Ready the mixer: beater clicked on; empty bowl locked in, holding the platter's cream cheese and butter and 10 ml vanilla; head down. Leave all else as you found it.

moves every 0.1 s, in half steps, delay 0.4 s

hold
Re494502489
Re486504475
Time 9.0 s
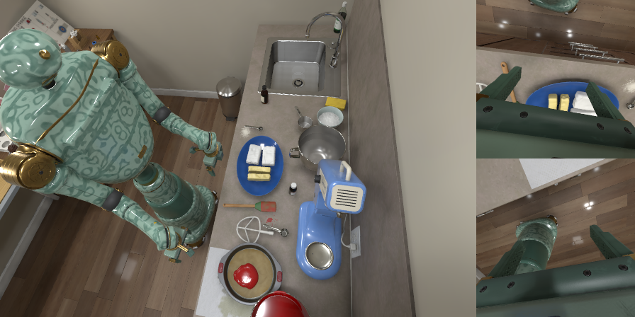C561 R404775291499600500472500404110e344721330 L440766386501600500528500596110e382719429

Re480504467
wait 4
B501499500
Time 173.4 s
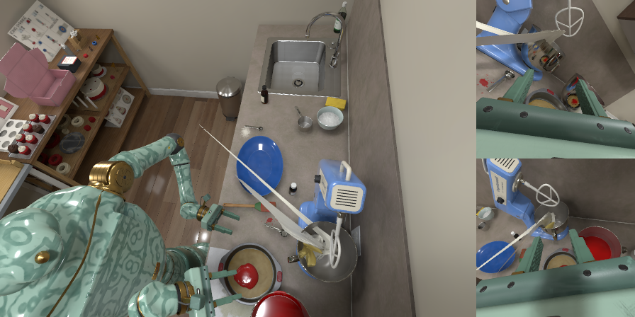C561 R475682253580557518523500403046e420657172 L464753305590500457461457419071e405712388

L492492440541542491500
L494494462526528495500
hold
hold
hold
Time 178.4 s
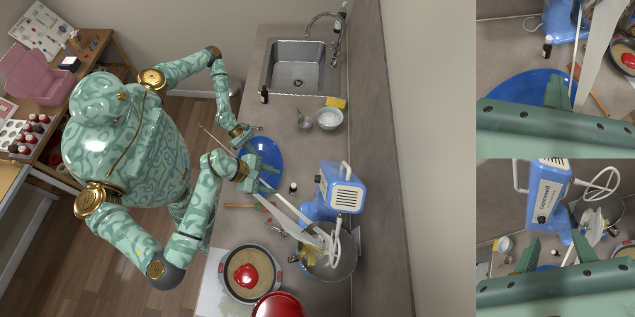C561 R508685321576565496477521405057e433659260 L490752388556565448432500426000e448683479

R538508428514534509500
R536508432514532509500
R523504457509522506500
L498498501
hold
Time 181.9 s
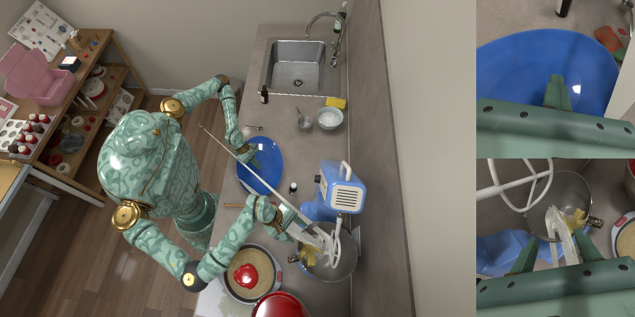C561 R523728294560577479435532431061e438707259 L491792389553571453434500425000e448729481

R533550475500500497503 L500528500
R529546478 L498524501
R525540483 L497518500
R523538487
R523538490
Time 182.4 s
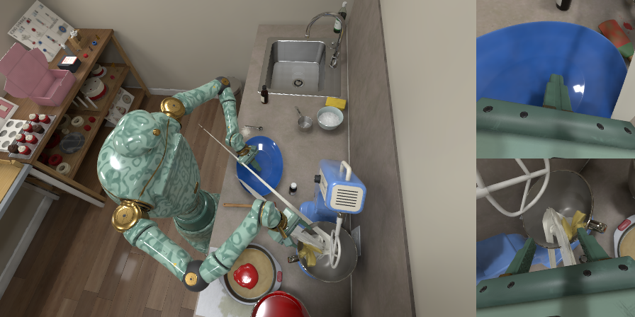C561 R528737290560577479435532431074e439713260 L491798389553571454434500425000e448733480

R524536492
R524534495
R521534494
R519532495
R512522496
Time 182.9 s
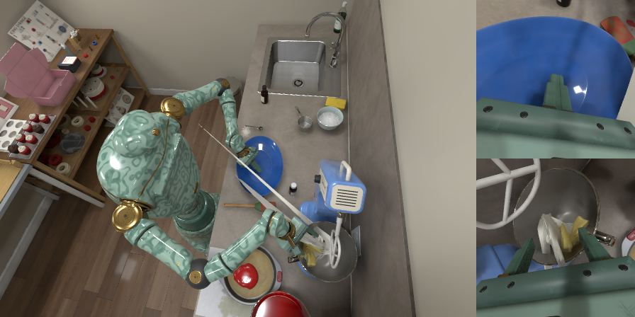C561 R535748286561576479435532431074e440718263 L491800388554570453434501425000e448734480

hold
hold
hold
R503500500500500500497
R503500500500500500496
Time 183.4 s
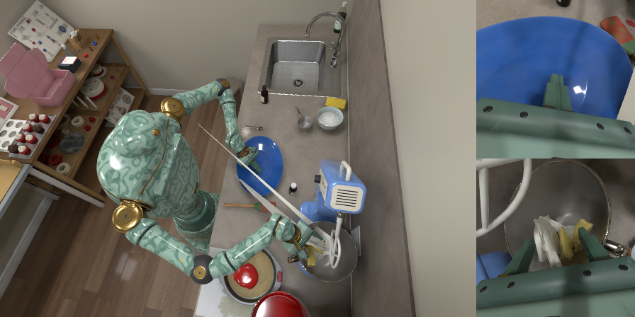C561 R539755284561576479435533431074e441720265 L491800388554570453434501425000e448734480

hold
R502502499500500500497
hold
R502502499500500500497
hold
R501500502499500498497
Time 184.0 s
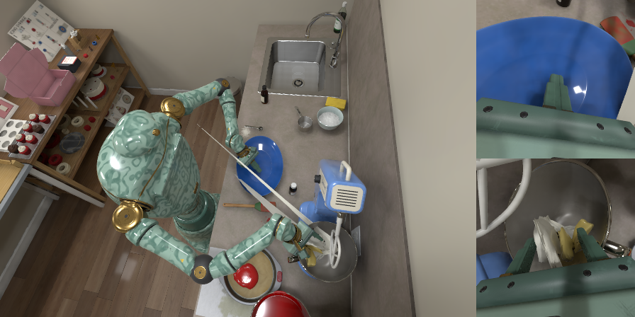C561 R539755284561577479435533431067e441720265 L491800388554570453434501425000e448734480

hold
R502500499500500500497
hold
R503500500500500500497
hold
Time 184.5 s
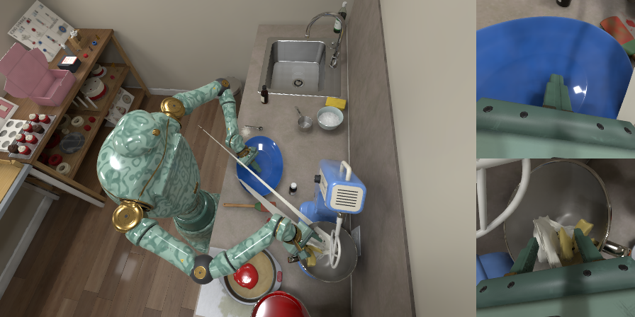C561 R539755284561576479436533431061e441721265 L491800388554570453434501425000e448734480

R501502502500500500497
hold
R500500500500500500497
R502500499
R503500500499500498497
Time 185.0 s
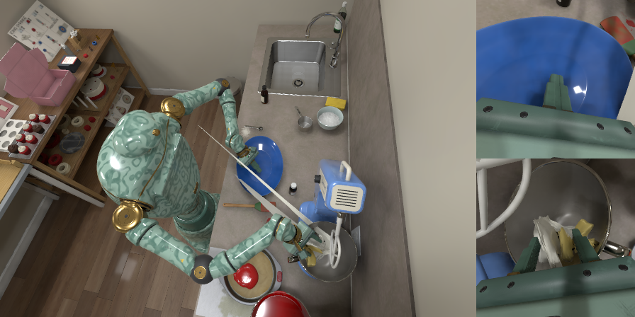C561 R539755284561577479435533431052e441720265 L491800388554570453434501425000e448734480

hold
R501502502498500501497
hold
R502500499500500500497
hold
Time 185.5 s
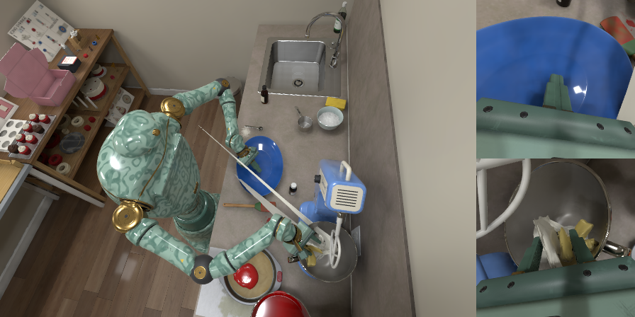C561 R539755284561576479436533431046e441721265 L491800388554570453434501425000e448734480

R500500500500500500497
hold
R502502499500500500497
hold
R500502500500500500497
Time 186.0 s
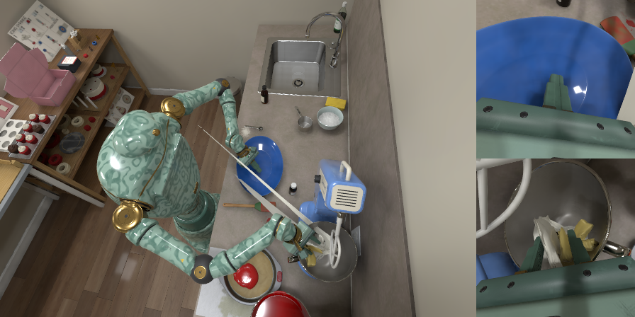C561 R539755284561577479435532431037e441720265 L491800388554570453434501425000e448734480

hold
R502502499500500500497
hold
R500502497500500500497
hold
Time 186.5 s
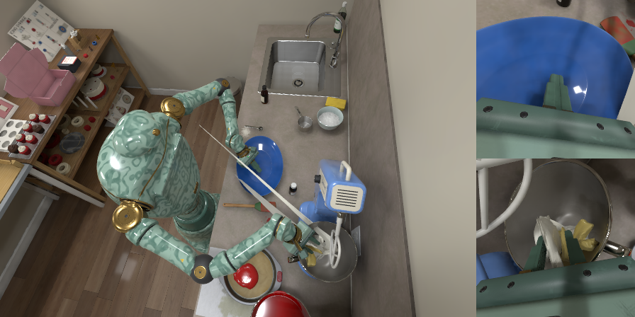C561 R539755284561577479436532431031e441720265 L491800389554570453434501425000e448734480

R500502497498502501497
hold
R500504497500502500497
hold
R499504496500500500497
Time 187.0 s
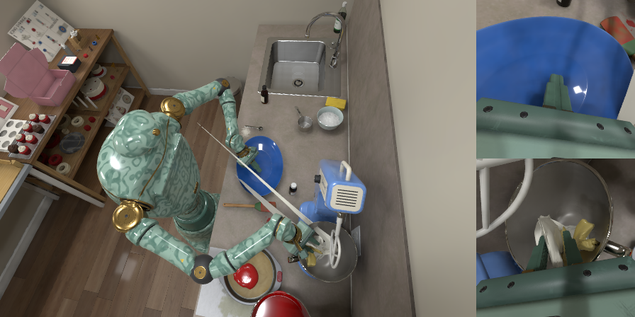C561 R539754285561576480436533430023e441720265 L491800389554570453434500425000e448734480

R499504496498500501500
R498504494498502501497
hold
R498504494498502501497
hold
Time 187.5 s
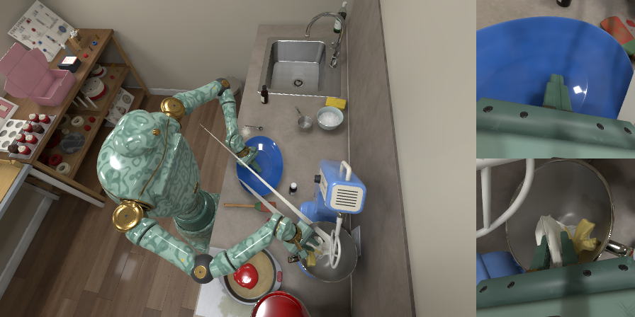C561 R540754285562576480436533430018e441720265 L491800389554570453434500425000e448734480

hold
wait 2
R512506496495492504500
R525506496491484504500
R533504497488482504497
R534506499488482504496
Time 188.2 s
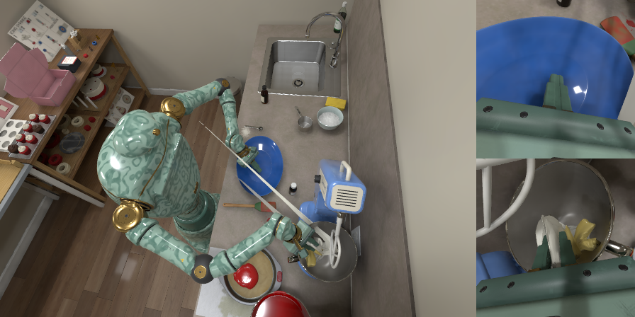C561 R540754285562576479436533430014e441720265 L491800389554570453434500425000e448734480

R530510503490484503509
R522516503491488502497
R518526504494494499497
R514530505497496500497
R511534504
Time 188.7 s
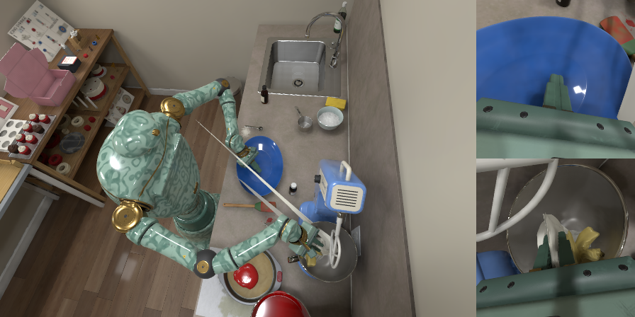C561 R546755284561577482445525420011e445719271 L491800388554570453434501425000e448734480

R514540502
R520536500
R519536498
R514524502
hold
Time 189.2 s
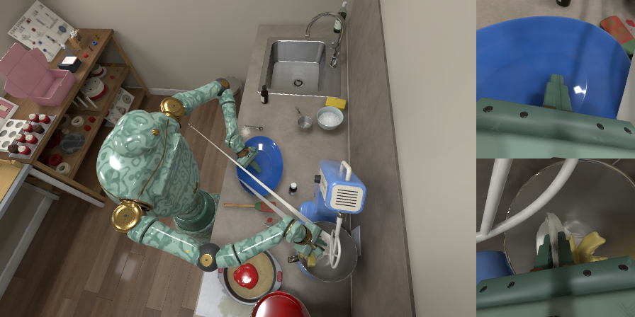C561 R549761286562577483448523417010e446721276 L490800389554570453434501425000e448734480

hold
hold
hold
hold
hold
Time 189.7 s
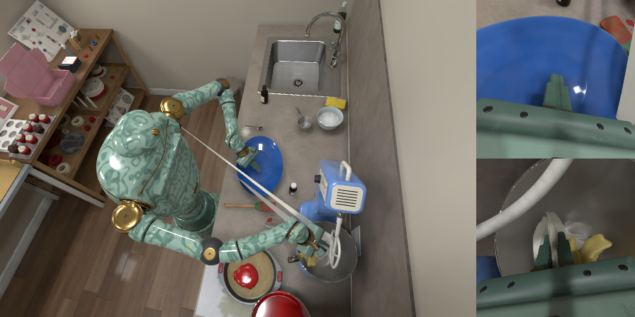C561 R551765285561577483448523417010e448722280 L490800389554570453434501425000e448734480

hold
hold
hold
R512510499494498495500
R519512498491494492500
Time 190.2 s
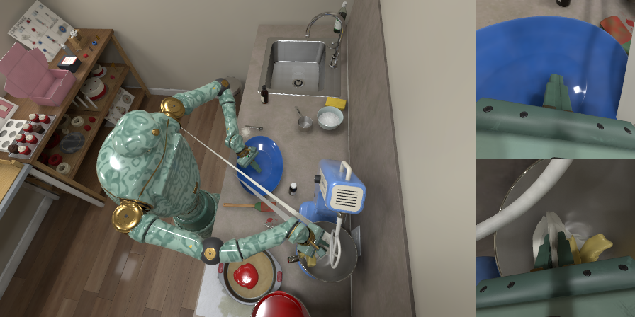C561 R552765285561577483448523417010e448722280 L490800389554570453434501425000e448734480

R523514497490492490500
R525512496490492490500
R523508497491494492500
R520508497491494492500
R516508495
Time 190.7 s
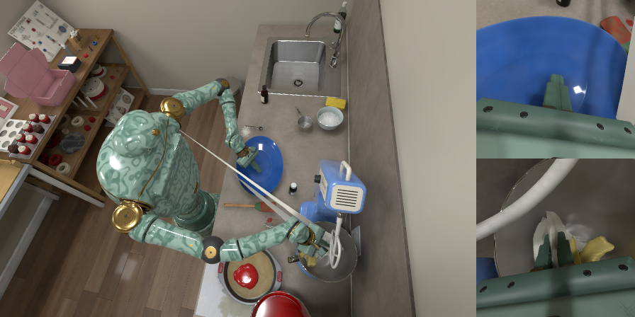C561 R554766285564575482451521416009e448723282 L490800389554570453434501425000e448734480

R512508496494496495500
hold
hold
R508506497496498495516
R506502498496498495540
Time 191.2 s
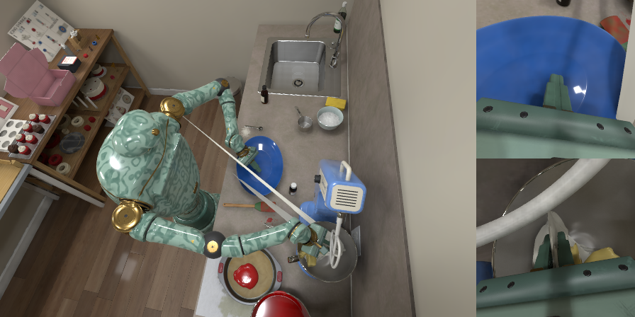C561 R557767285568571481455520413009e449723285 L490800389554570453434501425000e448734480

R504500499496498495535
R503498498
hold
R502498499
R493490500
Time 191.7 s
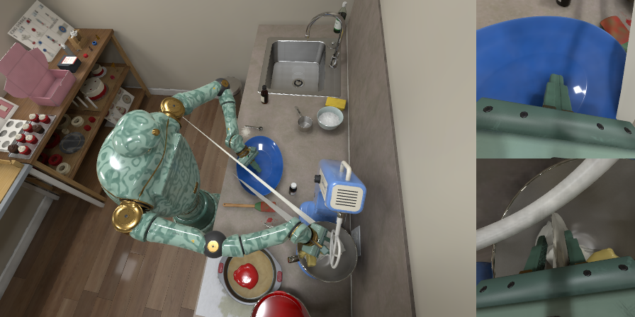C561 R557767285568571481455519413050e449723285 L491800389554570453434501425000e448734480

R483482501e486494458
R476472501503502500500
R472468503505504504500
R471462505509506508500
R469460506511508512500
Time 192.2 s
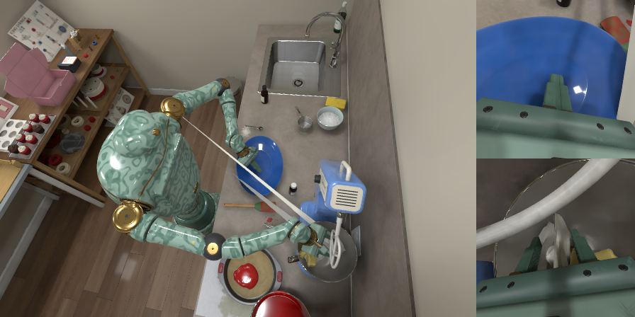C561 R556765285569570480456518412050e448723280 L491800388554570453434500425000e448734480

R463456508510506510500
R459452509505504506500
R453446511502502503500
R448440514
R445438514
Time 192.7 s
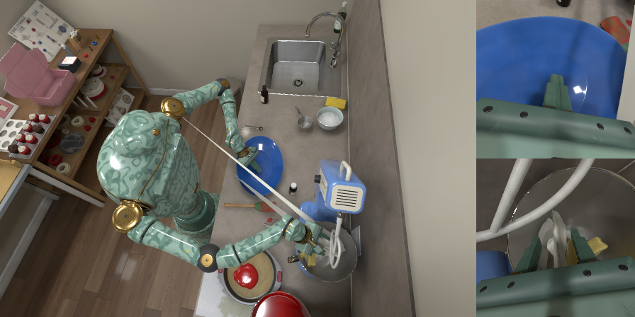C561 R548756286564575482450522416050e445719272 L491800388554570453434501425000e448734480

R447436516
R447436516e484464472
R450440513
R469464509
R491488504
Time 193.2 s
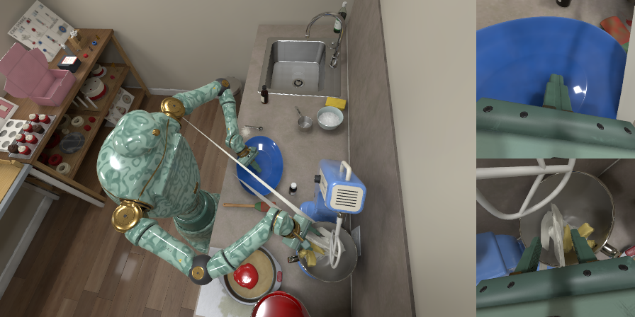C561 R535741289563576482449522417050e440714262 L491800388554570453434501425000e448734480

R501498502
hold
R495500506500498503495 L500508503
R467502533496486508500 L500486503
R439502562491472512495 L501456504
